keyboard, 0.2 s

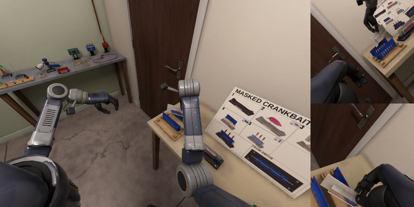R 150 447 456, 0 100 1, 39 -1 92, 0, tips 15 40 124, 24 53 125, 6 53 125, -10 43 56, -22 41 51. L -232 451 443, 31 94 14, -85 34 -40, 30, tips 15 -24 124, 24 -69 125, 6 -70 125, -10 -40 66, -21 -39 60. Base. Camera 614, 0 68 74, 100 0 0

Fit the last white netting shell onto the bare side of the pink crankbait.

R> d10 r2 s14 i1 q14
